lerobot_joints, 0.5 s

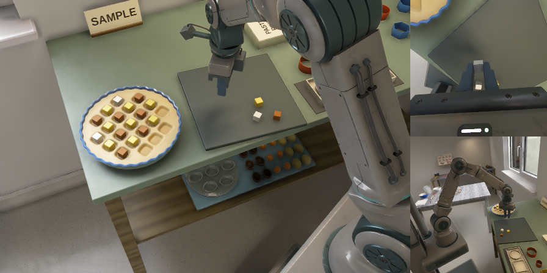R joints -7 30 -27 106 17 49 -57, 535 -119 93, 0 0 -100, 47 -88 0, 16. Torso joints 456. Camera 107 407 829, 40 -43 -81, -73 -68 1
{"j1.pos": -7.3, "j2.pos": 29.7, "j3.pos": -27.4, "j4.pos": 105.6, "j5.pos": 17.2, "j6.pos": 48.9, "j7.pos": -56.7, "grip.pos": 15, "t1.pos": 455.8}

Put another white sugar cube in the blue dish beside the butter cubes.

{"j1.pos": -17.6, "j2.pos": 38.2, "j3.pos": -28.9, "j4.pos": 93.3, "j5.pos": 22.1, "j6.pos": 53.9, "j7.pos": -35.3, "grip.pos": 14, "t1.pos": 456.2}
